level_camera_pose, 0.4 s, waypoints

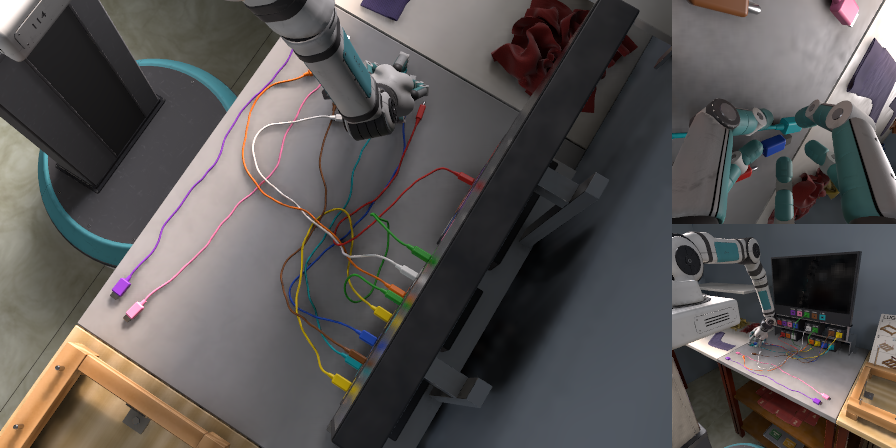R 119 1239 552, 24 79 56, 80 -49 35, 45, tips 0 -31 146, 29 -10 146, 18 25 147, -18 25 147, -29 -10 147. Base. Camera 1274, 1 98 22, 100 -1 0
R530810388524579556580451535045t500500500i500500500m500500500r500500500l500500500 B500500500

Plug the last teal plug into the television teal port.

R533811395524579557580451535045m501501500r499500500
